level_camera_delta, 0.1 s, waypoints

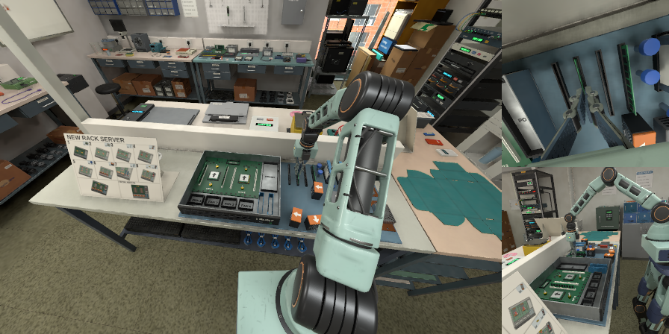R 247 653 580, 0 100 0, 99 0 -13, 2. Base. Head -1 47. Camera 696, 0 73 68, 100 0 0

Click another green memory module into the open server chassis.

R497478500501500499498 B500500500 E501501
